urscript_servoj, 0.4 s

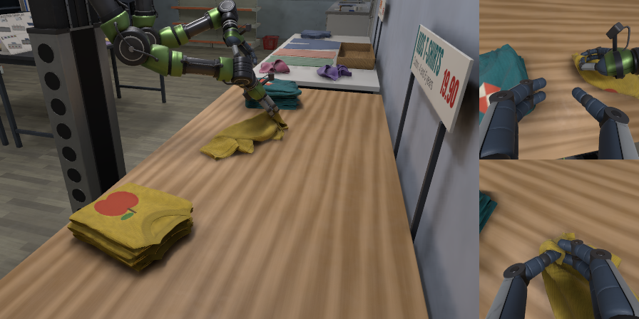R joints -29 20 61 52 -57 52, 598 158 68, 54 34 -77, 52 -85 0, 0, tips 0 -5 140, 12 6 144, -12 7 144. L joints 30 -9 121 57 -108 57, 468 277 211, 58 -14 -80, -19 -98 3, 39, tips 0 29 146, 12 -28 147, -12 -28 147. Torso joints 727. Base. Camera 842 -1093 504, -26 86 -45, 96 29 0
servoj([-0.5126, 0.3459, 1.0724, 0.9132, -0.9909, 0.9136]) # right
rq_move(255) # right
set_thumb([0.000, -0.005, 0.140]) # right
set_index([0.012, 0.006, 0.144]) # right
set_middle([-0.012, 0.007, 0.144]) # right
servoj([0.5233, -0.1533, 2.1147, 0.9968, -1.8811, 0.9912]) # left
rq_move(175) # left
set_thumb([0.000, 0.029, 0.146]) # left
set_index([0.012, -0.028, 0.147]) # left
set_middle([-0.012, -0.028, 0.147]) # left
set_torso([0.727])
set_base([0.000, 0.000, 0.0000])

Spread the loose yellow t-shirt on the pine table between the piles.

servoj([-0.5473, 0.3852, 0.9569, 0.9053, -0.9307, 0.9410]) # right
set_thumb([0.000, 0.015, 0.127]) # right
set_index([0.012, -0.013, 0.134]) # right
set_middle([-0.012, -0.013, 0.133]) # right
rq_move(174) # left
